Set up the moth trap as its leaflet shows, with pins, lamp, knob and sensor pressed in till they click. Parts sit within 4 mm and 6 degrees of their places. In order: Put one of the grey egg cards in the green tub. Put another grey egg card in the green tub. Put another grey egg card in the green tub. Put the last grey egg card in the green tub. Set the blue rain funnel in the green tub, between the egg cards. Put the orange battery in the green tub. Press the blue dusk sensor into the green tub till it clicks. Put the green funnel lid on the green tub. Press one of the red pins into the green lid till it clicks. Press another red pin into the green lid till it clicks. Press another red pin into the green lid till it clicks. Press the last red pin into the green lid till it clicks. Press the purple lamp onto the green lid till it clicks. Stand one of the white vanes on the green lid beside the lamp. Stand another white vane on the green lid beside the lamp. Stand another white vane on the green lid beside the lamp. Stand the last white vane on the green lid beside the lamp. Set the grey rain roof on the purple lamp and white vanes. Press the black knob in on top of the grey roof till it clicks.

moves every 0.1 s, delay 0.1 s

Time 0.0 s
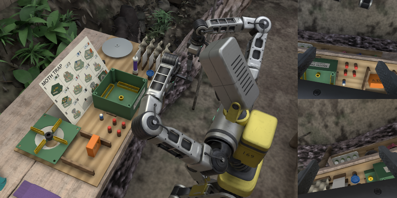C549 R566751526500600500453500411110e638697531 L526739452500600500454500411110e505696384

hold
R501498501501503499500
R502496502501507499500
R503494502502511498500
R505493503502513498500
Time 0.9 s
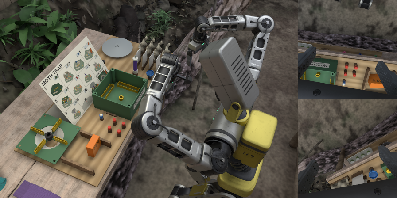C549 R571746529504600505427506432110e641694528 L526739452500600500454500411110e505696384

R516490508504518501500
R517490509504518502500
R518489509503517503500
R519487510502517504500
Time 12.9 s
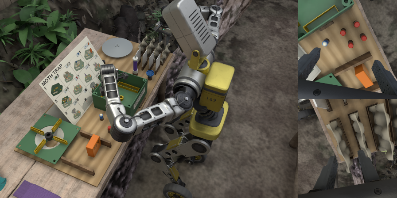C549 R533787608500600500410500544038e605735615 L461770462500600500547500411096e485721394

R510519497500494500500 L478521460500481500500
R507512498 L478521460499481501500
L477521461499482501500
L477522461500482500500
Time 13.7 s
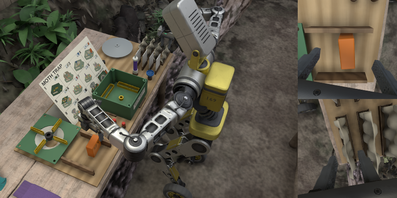C549 R536792608500600500408500539038e608736614 L442787431500600501582500443096e496730382

hold
hold
L500500501
hold
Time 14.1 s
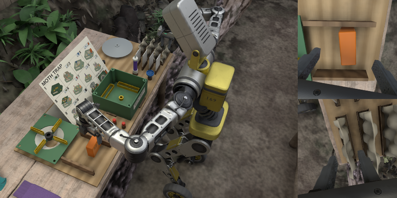C549 R536792608500600500408500539038e608736614 L442788429500600500582500443096e496731382

hold
L500500501
hold
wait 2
R500507500
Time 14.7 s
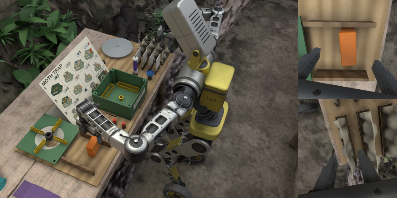C549 R536792608500600500408500539038e608736614 L442788430500600500582500443096e496731382

R500513500
R501514500
R500511500
R500507500
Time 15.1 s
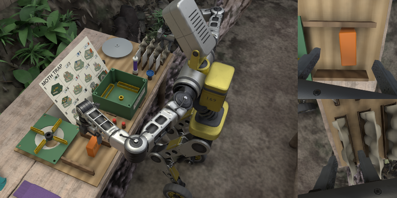C549 R536797608500600500408500539038e608736614 L442788430500600500582500443096e496731382

hold
hold
R500499500500499500476
hold
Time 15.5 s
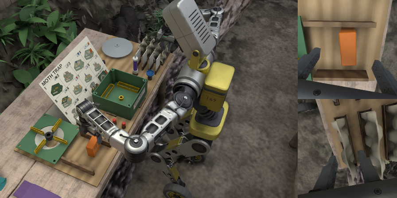C549 R536798608500600500408500538024e608736614 L442788430500600500582500443096e496731382

hold
hold
R500498500
R500485500
R500469499
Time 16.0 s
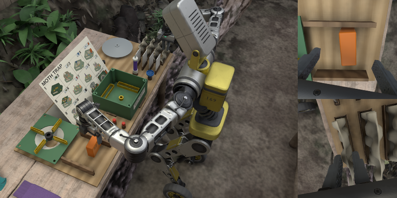C549 R536797608500600500408500538019e608736614 L442788430500600500582500443096e496731382

R500456499
R498449498
R495447493
R492450487500502500500
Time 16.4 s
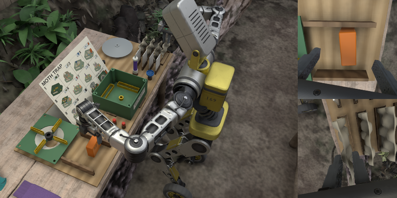C549 R535777607500600500408500538019e605734615 L442788430500600500582500443096e496731382

R488460479499506500500
R482472471499511500500e469488504
R477486463499515500500e465486503
R474496458499518500500 L499500500
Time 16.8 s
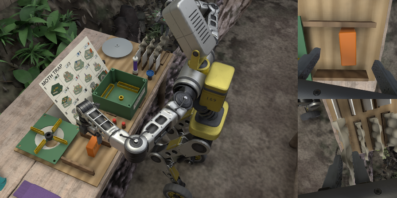C549 R529762597499600500413499549019e592729617 L442788430500600500582500443096e496731382

R473501455498518500500
R472501455498518500500
R472501455498519500500
R472502455498519500500
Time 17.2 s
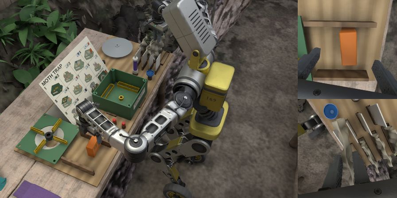C549 R516761577500600498429501571019e572726616 L441788430500600500582500443096e496731382

R473502456499519500500e456488485
R473501456499519500500
R473500455498519501500
R473501455498519501500
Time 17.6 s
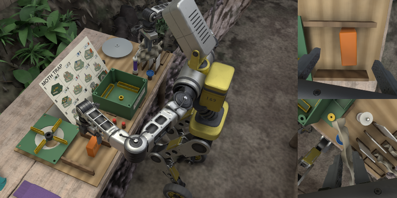C549 R504762558499600497452503588019e552721609 L441788430500600500582500443096e496731382

R472502456499519500500
R472503456499519500500
R473504456498518500500
R473504456498518500500
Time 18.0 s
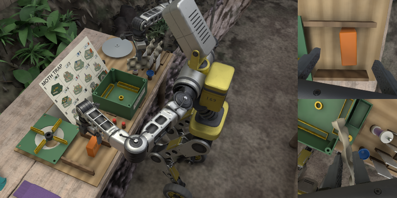C549 R491763539498600495479504598019e535718596 L441788430500600500582500443096e496731382

R473506456498519500500
R473508455498519500500e473496461
R472510456498518500500
R472513456498518500500
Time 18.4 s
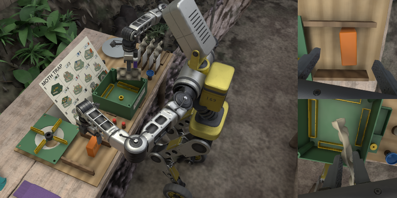C549 R479766520498600493507507600019e522717579 L441788430500600500582500443096e496730382

R473518457498518499500
R474522459498517500500
R477531464499514500500
R481537471499510500500
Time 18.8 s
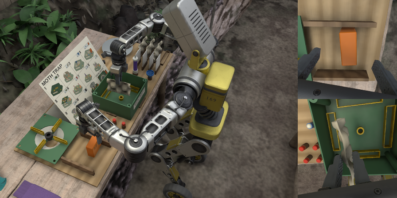C549 R467775502497600492532509594019e513722560 L441788430500600500582500443096e496731382

R488535481
R494528492
R497516498
R499506500
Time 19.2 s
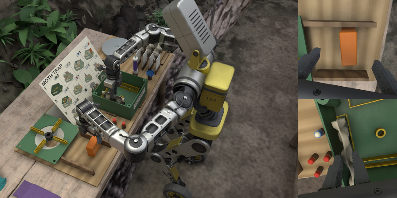C549 R462788495497600491538510592019e511729554 L441788430500600500582500443096e496731382

hold
hold
R500499501500501500500
hold
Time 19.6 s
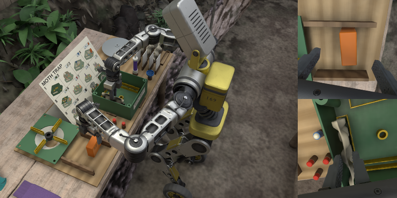C549 R462789495496600491538510592019e511729554 L441788430500600500582500443096e496731382

R500502500500500500500
R500507500
R499511500
R499511500
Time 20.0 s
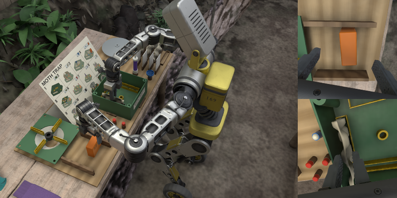C549 R462792495496600491538510592019e511731554 L441788430500600500582500443096e496731382

R500511500
R500512500
R500510500
hold
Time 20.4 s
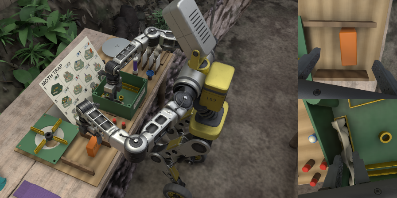C549 R462796495496600491538510592019e511733553 L441788430500600500582500443096e496731382

R500501500
hold
hold
R500500500500500500510
R500500500500500500505
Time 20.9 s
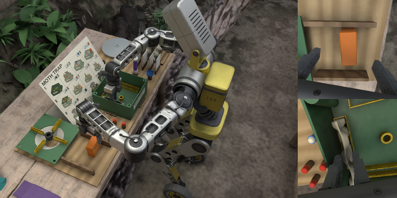C549 R462796495496600491538510592023e511733553 L441788430500600500582500443096e496731382

hold
R500500500
R501492501
R502477504
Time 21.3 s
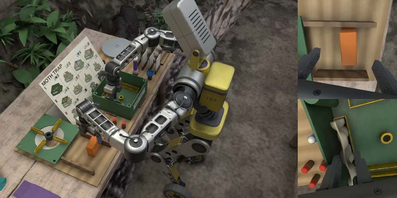C549 R462795495496600491538510592024e511733554 L441788430500600500582500443096e496731382

R505467511500498500500
R510464522501495500500
R515468533501490501500
R520475541501485501500
